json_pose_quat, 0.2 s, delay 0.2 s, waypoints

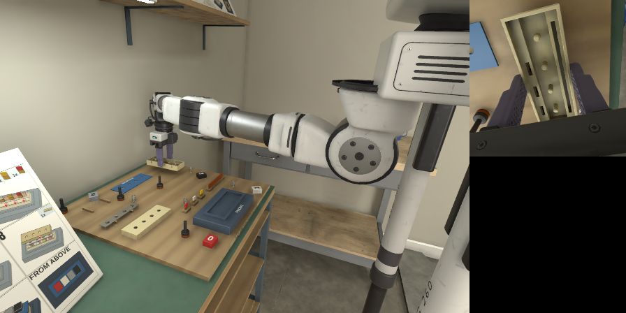R 876 -289 57, 1 1 -100, 4 -100 -1, 50. Base. Camera 275 495 450, 35 -87 -36, -92 -39 5
{"arm": {"position": [0.876, -0.289, 0.057], "rotation": [0.004, -1.000, -0.018, -0.004], "gripper": 0.050}, "base": [0.000, 0.000, 0.000]}

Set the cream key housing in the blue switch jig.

{"arm": {"position": [0.757, -0.231, 0.087], "rotation": [0.003, -0.954, -0.300, -0.001], "gripper": 0.046}}
